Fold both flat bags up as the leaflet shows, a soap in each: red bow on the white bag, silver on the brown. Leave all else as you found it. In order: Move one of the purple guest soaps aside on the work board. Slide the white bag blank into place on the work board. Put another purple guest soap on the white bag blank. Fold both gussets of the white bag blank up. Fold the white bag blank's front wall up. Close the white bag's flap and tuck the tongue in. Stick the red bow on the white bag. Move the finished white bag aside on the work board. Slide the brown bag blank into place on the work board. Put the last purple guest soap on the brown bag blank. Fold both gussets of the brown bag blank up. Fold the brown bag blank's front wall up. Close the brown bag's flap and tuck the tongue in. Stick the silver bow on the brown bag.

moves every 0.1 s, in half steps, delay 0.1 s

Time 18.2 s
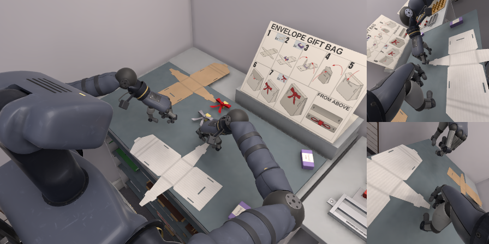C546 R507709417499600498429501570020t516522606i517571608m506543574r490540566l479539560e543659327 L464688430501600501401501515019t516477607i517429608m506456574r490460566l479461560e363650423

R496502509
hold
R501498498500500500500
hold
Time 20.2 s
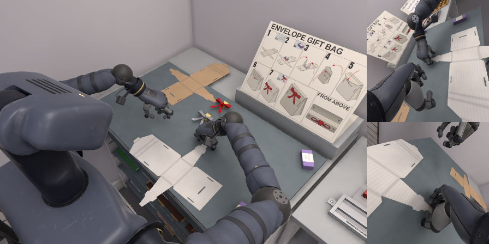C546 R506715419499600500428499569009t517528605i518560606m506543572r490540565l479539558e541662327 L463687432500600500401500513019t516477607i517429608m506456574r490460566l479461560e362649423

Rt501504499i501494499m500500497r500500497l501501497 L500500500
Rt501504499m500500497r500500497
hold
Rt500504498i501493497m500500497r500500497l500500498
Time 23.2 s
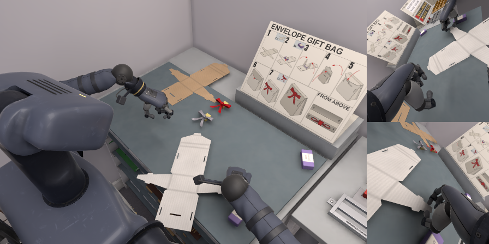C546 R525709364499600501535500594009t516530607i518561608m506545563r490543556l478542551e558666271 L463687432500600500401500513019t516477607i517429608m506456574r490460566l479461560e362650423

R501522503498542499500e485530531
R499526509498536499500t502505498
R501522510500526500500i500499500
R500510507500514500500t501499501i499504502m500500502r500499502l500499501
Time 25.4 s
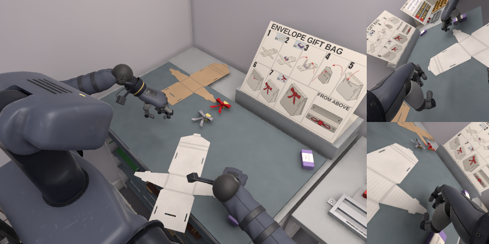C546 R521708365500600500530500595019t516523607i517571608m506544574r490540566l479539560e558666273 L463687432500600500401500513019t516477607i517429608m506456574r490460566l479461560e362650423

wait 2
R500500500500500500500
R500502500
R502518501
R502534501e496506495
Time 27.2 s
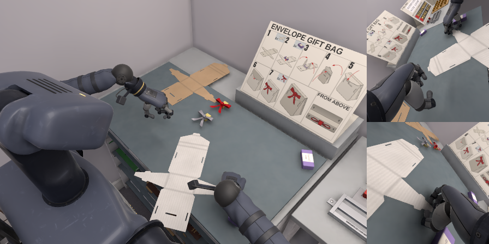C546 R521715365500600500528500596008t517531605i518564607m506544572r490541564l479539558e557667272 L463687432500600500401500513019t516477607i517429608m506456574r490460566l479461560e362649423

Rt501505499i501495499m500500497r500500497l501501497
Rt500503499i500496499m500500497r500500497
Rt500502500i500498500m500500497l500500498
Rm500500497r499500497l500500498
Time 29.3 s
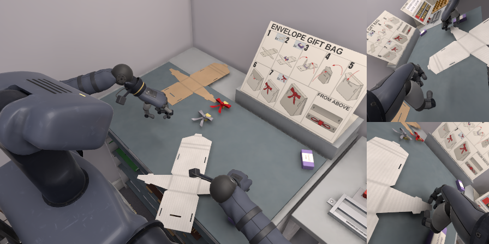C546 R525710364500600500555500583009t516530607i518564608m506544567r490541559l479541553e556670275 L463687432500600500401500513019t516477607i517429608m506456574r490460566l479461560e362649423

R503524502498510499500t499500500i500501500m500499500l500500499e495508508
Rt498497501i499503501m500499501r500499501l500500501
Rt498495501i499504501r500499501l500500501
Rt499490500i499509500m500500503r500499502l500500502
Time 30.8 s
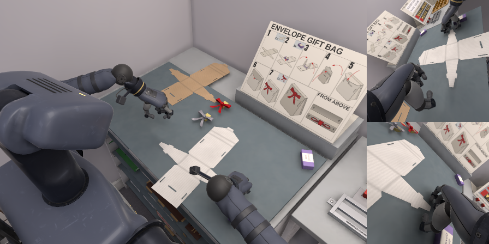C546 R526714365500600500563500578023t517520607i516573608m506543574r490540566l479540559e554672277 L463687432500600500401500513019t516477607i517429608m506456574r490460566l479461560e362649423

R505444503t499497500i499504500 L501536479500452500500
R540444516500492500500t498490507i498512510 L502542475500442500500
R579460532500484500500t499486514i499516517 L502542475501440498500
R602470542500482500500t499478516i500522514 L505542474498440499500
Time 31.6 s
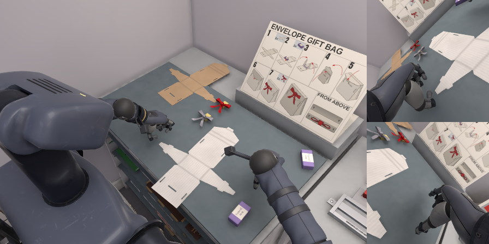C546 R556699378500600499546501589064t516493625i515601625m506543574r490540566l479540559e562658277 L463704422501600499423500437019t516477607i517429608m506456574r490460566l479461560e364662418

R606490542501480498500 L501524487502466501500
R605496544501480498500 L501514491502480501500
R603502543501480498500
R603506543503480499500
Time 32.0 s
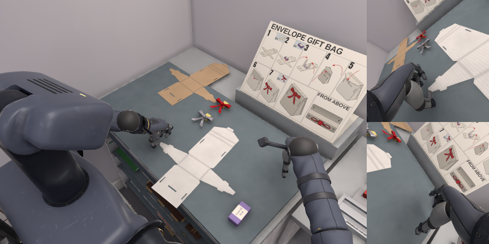C546 R578698387500600499532501595065t515492624i515601625m506543574r490540566l479540559e563654285 L464708420501600500434500425019t516477607i517429608m506456574r490460566l479461560e367669416

R600508541502482501500
R583510534500486500500
R559510526499490497500
R529508514499494497500
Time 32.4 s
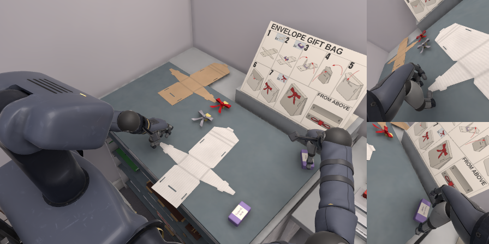C546 R596700394499600500521500598065t515492624i515601625m506543574r490540566l479540559e561653298 L464708420500600500434500425019t516477607i517429608m506456574r490460566l479461560e368669417

hold
hold
R499500497
hold
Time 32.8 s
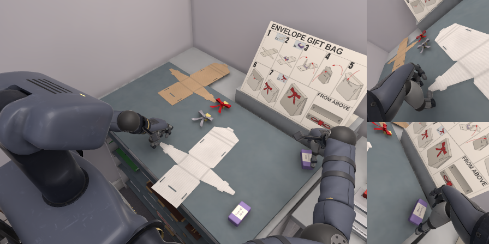C546 R597700395500600500520500598065t515492624i515601625m506543574r490540566l479540559e561653299 L464708420500600500434500425019t516477607i517429608m506456574r490460566l479461560e368668417

hold
hold
hold
R500522500 L499520502
R500544500502498501500 L499538502
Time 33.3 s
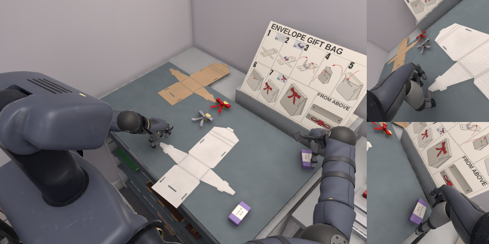C546 R597702395500600500521500598065t515492624i515601625m506543574r490540566l479540559e560653299 L464709421500600500434500425019t516477607i517429608m506456574r490460566l479461560e367669416

R498546499 L499538502
R500530500 L500528500499502502500
R501516498 L498514499
L498506499500500500500
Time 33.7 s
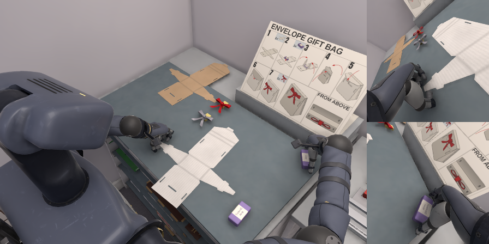C546 R597709394500600500520500598065t515492624i515601625m506543574r490540566l479540559e559657300 L464715421500600500433500425019t516477606i517429607m506456574r490460566l479461560e367670415

Lt500501500
Rt500504500i500494500 Lt501496500i500503501
Rt500511500i500487498 Lt501488500i501511501
Rt500511498i500487495 Li501511501
Rt500510493i500487485 Lt500496500i500501500
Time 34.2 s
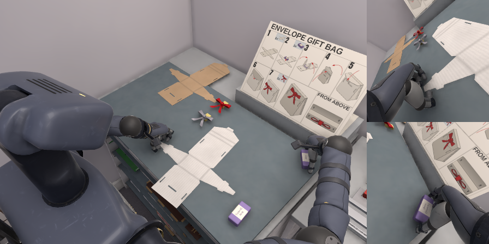C546 R597709394500600500520500598052t515500625i515590624m506543574r490540566l479540559e559657300 L464715421501600500434501425009t517470607i517434608m506456574r490460566l479461560e367670415

Rt500507495i500497497 Lt500502499i500501499m500500499r500500499l500500499
Rt500505502i501497504m500500499 Lt501500498i501503498m500500497r500500497l500500497
Rt499507505i501491507m500500497r500500497l500500498 Lt501499498i501505498
Rt500509504i501486503 Lt501497499i501505499m500500497r500500497l501500497
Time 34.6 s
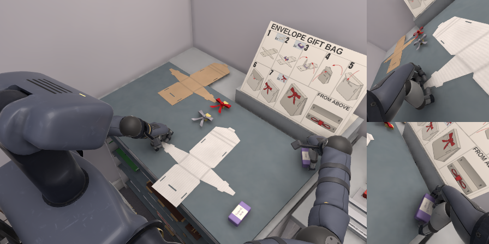C546 R597709394500600500520500598048t515503622i515589621m506543573r490540566l479540559e559657300 L464715421500600500434500425006t518468605i518436606m506456572r491460564l479461558e367670415

Rt501511502i501488501m500500497r500500497l501500497 Lt500496499i500505499m500500497r500500497
Rt501513500i501488497m500500497r500500497 Lm500500497l501499498
Rm500500497r500500497l501501498 Lt500495499i501506499m500500497r499500497l500500498
Ri501489497m500500497r500500497l500500498 Lm500500497l500500498
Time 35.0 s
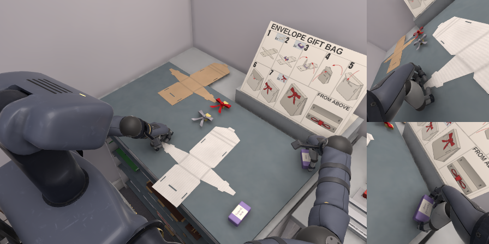C546 R597709394500600500520500598047t515503624i515586622m506543569r490540562l479540556e559657300 L464715421500600500434501425006t518468605i518437607m506456569r491460561l479460555e367670415

Lm500500497r500499497l500500498
Rm500500497r500501497l500500498 Lm500500497l500499498
Li501507498m500500497r500499498
R499498502m500500497l500501498
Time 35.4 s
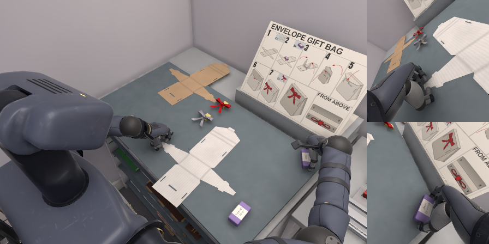C546 R597709394500600500520500598047t515503624i515587620m506543566r490540558l479540553e559657300 L464715421501600500434501425006t517468606i518437607m506456565r490459558l479460552e367670415

Lm500499498r499499499l500499499
Rm500501498r500501499l500501498
hold
Lr500499499
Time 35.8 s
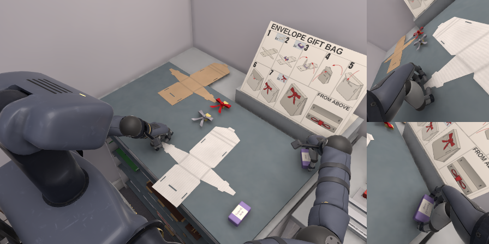C546 R597709395500600500520500598048t515503624i515587620m506544563r490542557l478541551e559657300 L464715421501600500434501425006t517468606i518437607m506455562r490458556l478459551e367670415

Rm500501500r499501499
R500492500 L498498496
R500478500 L498484496
R482460503500504500500e511480486 L506474502500506500500t500494497r500499500
R452448505500508500500 L515474510500514500500t501496498i501504498
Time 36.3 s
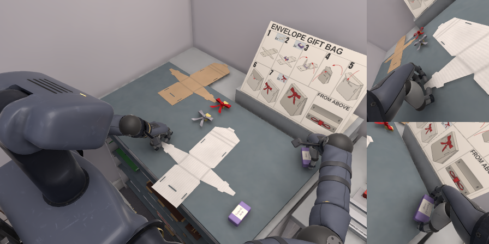C546 R596705395500600500521500598048t515503624i515587620m506545563r490542556l478541551e560655299 L464712421500600500433500426006t517468607i518438608m506455562r490457556l478459551e367669416

R420454506500510500500 L530482517500524500500t500497498i500503498m500500502r500500501l500500501
R397476508500514500500 L543488523500536500500m500500503r500501502
R388494509500516500500 L554494523500542500500r500501502l501501502
R384500511499516502500 L560498522500544500500i501503499
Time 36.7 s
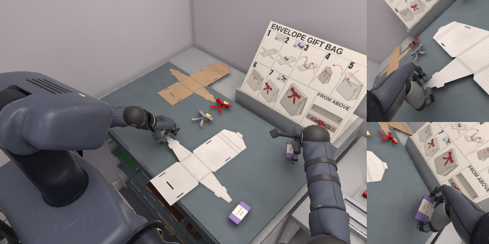C546 R576698396501600501530499595048t515503624i515587620m506545563r490542556l478541551e561655293 L473709425499600500417500444007t518468606i518438608m506455565r490458558l478459552e372668419

R384498511499516502500 L567500522498544499500t500496498i501504498
R384498511499516502500 L572498520499544497500t500495498m500500499r500500499l500499499
R382498510500516500500 L576498515501544498500i501505498r500499498
R382498510500516500500e481516540 L579500510501544498500t501494497i501506497m500500498
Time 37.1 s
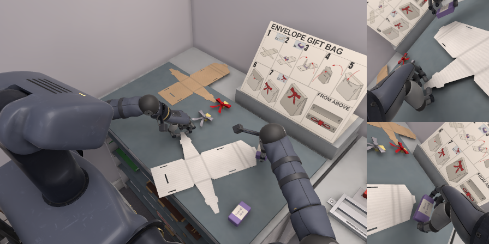C546 R554698398500600500540500592048t515503624i515587620m506545563r490542556l478541551e560658296 L486709429500600500405500470007t517468606i518438608m506455565r490458558l478459552e381669422

R384496511499516502500e478514550 L583500508500544500500l500499499
R385498509499516502500e470518557 L581500507500544500500t501493497
R384498511499516502500e463524562 L579500510501544498500
R384498511500514500500e456520569 L577500514501544498500
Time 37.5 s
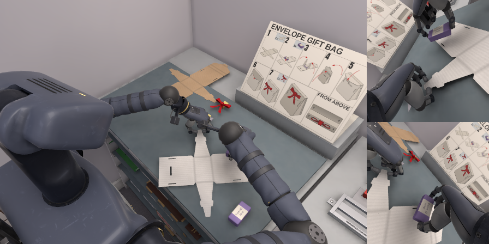C546 R526698401500600501552500585048t515503624i515587620m506545563r490542556l478541551e552663309 L505710431499600500400499506006t518468606i518438607m506455563r490457556l478458551e403669425

R396498509500514500500 L574500514501544498500
R420498506500510500500 L571502515500544500500
R450498504499506502500 L571510515500544500500
R478500500 L572518513501544498500
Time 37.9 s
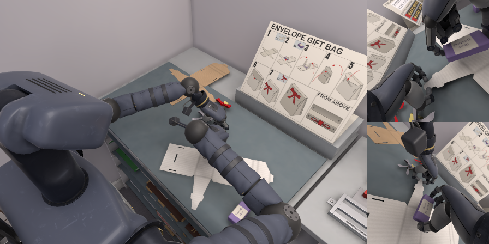C546 R509697403500600501558500581048t515503624i515587620m506545563r490542556l478541551e544666320 L521710434499600499408500538006t518468606i518438607m506455563r490457556l478458551e425666424

L562522507501538498500
L547518504501530498500
L527512503501520498500
hold
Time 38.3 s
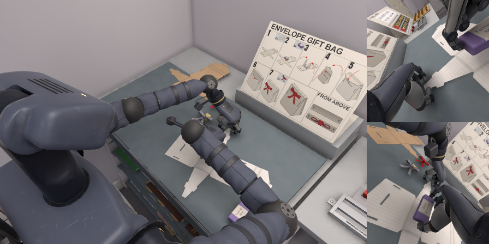C546 R508698403499600500559500581048t515503624i515587620m506545563r490542556l478541551e544666320 L531714435500600499418501557006t518468606i518438607m506455563r490457556l478458551e441661419

Lt500495498i501506498r500500499
L499500502t500497499i501504499
Lt499497499m500500501r500500501l501501501
L500500500502500501500m500501502r500501502l501501502
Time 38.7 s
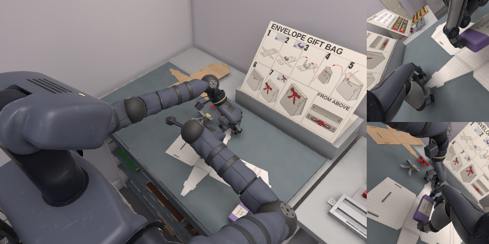C546 R508697403499600500558500581048t515503624i515587620m506545563r490542556l478541551e544666320 L532714435500600499419501559006t518468607i518438608m506455563r490457556l478458551e444660417

L500500500i500503498m500501503r500501502
Lr500501502
R501508498t501512501i501490500r500501500
R502524494499498497500t501511501i501491500 Lm500500501l500501501
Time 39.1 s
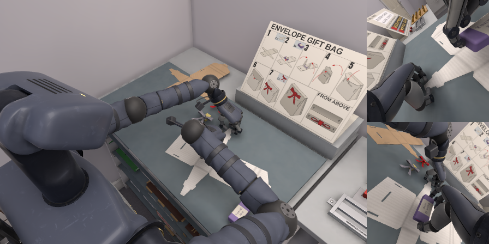C546 R508698403499600500558500581048t515503624i515587620m506545563r490542556l478541551e544666320 L532714435500600500419500559006t517468607i518438608m506456566r490458559l479459553e444660417

R503538492 Lt500498499m500500501r500500501
R503542492500498500500t500510500 Lm500500501
R503536492500498500500 Lm500500501l500500501
R500528496
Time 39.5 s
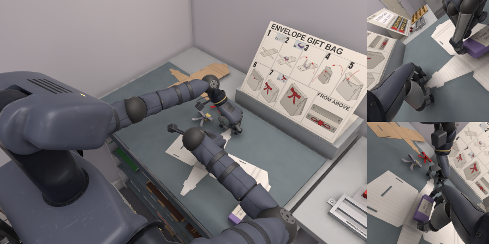C546 R509706401500600500557500582048t515503624i515587621m506545563r490543556l478541551e544670317 L532714435500600500419500559006t517468607i518438608m506456567r490458560l478460554e444660417

R501518498t500505501i500495500
Rt501500500i500501500
Rt502499501i500502503
Rt501498501i500503505
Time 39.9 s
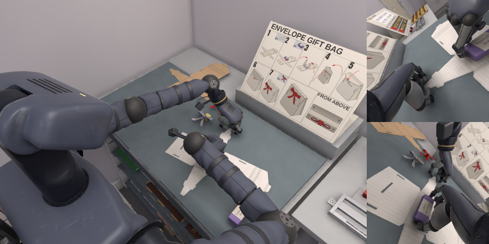C546 R509709401501600500557500582050t515502624i515588621m506545563r490543556l478541551e544671316 L532714435500600500419500559006t517468607i518438608m506456568r490458560l478460555e444660417

Rt501496500i500503504
Rt499493500i500507502m500499503r500499502l500499501
Ri500508500m500499507r500500504l501498505
Ri500505500m500498507r500499504l500499504
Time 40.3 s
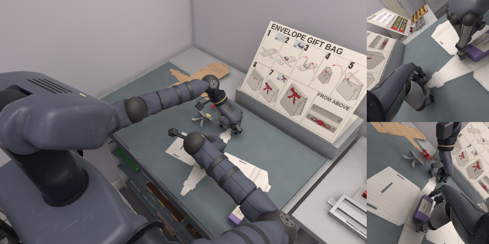C546 R509708401501600500557500582062t515494625i515597626m506544566r490542558l478540552e544671316 L532714435500600500419500559006t517468606i518438608m506456568r490458560l478460555e444660417

R494488494500490500500m500500506r500497504e511488498
R486466481500474500500t500501500m500500504r500498504l501499504e525476487
R479462470500458500500t500506500i500491500m500500504r500499505l501499505
R471482460500444500500t500510499i500489496
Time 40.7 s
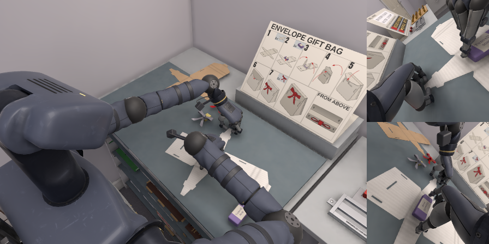C546 R506703397501600500542500591059t515496625i515596626m506543573r490540564l479539558e548667313 L532714435500600500419500559006t517468606i518438608m506456568r490458560l478460555e444660417

R467502455500436500500t500509496i500491494m500500501
R466510452499434502500t500509492i501489484
R466510452499434502500t500511484i501489486
R465510454500434500500t500510486i501490490e527476462
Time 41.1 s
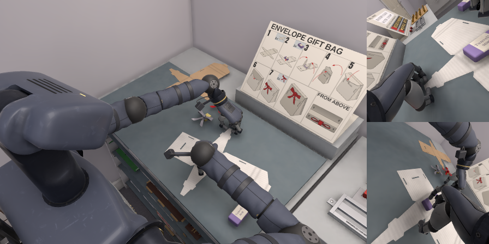C546 R500704389501600500502500600038t516509619i516580614m506543574r490540566l479539560e553666305 L532714435500600500419500559006t517468606i518438608m506456568r490458560l478460555e444660417

R465510454500434500500t501511490i500497496
R465508454499434502500t500504496i500497499
R468508453499434502500t500503499i500497500
R466510452499434502500t500500499i500499500
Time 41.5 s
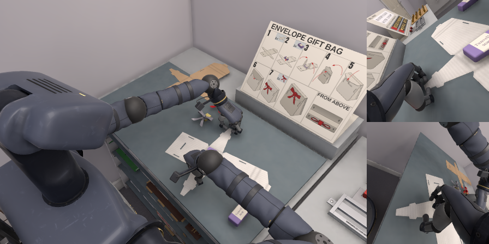C546 R492706378501600500449500586024t516520606i516573608m506543574r490540566l479539560e558659298 L532714435500600500419500559006t517468606i518438608m506456568r490458560l478460555e444660417

R467518455499438502500t500503499i500497499m500500498r500500498l500500498
R471530460497442501500t500501500i500499500m499500500r500500501l501500500
R478536472497458501500i500497499m500500499r500500499l500500499
R490534486500480500500t501500501i500500501m500500501r500500501l500500501
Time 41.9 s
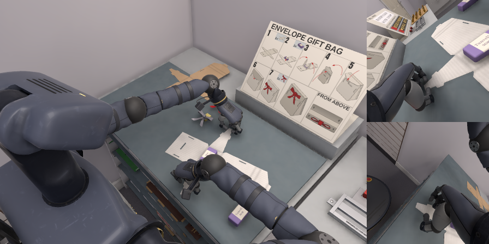C546 R486711370501600500421501561021t516521606i517571607m506543574r490540566l479539559e559658297 L532714435500600500419500559006t517468606i518438608m506456568r490458560l478460555e444660417

R498526496t502509500i501492500
Rt501512500i501489501
R500504500
Rt500507500i500495501
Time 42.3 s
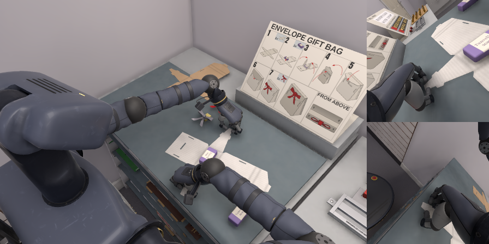C546 R485715369501600501418500557008t517530607i518563608m506543574r490540566l479539560e558660297 L532714435500600500419500559006t517468606i518438608m506456568r490458560l478460555e444660417

Rt500497499i500499499
Rt500497498i501497498m500500498r500500498l500500498
Ri501496498m500500497r500500497l501500497
Rt500500499i501495499m500500497r500500497
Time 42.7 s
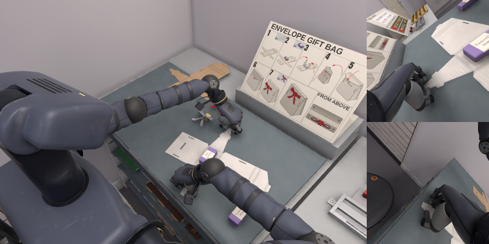C546 R485715369501600500418500557010t517528606i518562607m506543573r490540565l478539559e558660297 L532714435500600500419500559006t517468606i518438608m506456568r490458560l478460555e444660417

Rt500503499m500500497r500500497l501501497 Lt501497499i500502499
Ri500496499m500500497r500500497
Rt500503499i500495499m500500497r500500497l500500498
Rm500500497r500500497l500500498
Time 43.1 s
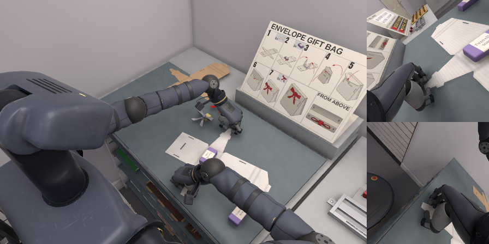C546 R485715369500600501418500557009t517528606i518561607m506543569r490540561l479540555e558660297 L532714435500600500419500559006t517468607i518438608m506456568r490458560l478460555e444660417

Rm500500497l500501498
R500494500m500500497r500501498l500501498 L499492497500498500500
R502478501 L498480492500496500500
R504460505500500500500m500501498r500501498l500501498 L495466490500496500500
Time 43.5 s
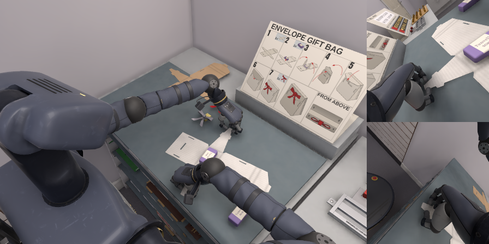C546 R485713369500600500418500557009t517529607i518561608m506543565r490541558l479541552e559659298 L532712435500600500418500558006t517468607i518438608m506456568r490458560l478460555e443660418

R508448510 L493456486
R512440518 L491450485
R518434528r500502500l500500501 L487446480t502496498i501504498
R526436538m500500501r500501501e506458523 L481446474m500500499r500500499l501500499
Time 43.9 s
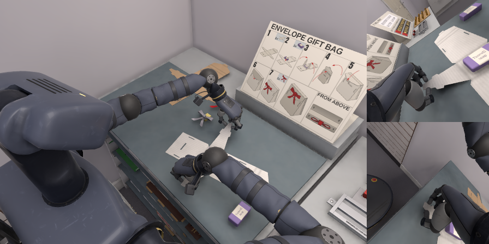C546 R488701372500600500418500557009t518529607i518561608m506544563r490542557l478541551e560653300 L530702431500600500418500557007t517469607i518437608m506456568r490458560l478460555e438659422

R532444547 L476450468
R536454552 L473458464i500503499
R538466555i501494497m500501499r499501499l501500499 L474468462e466498516
R538478555 L473476461i501504498m500500499
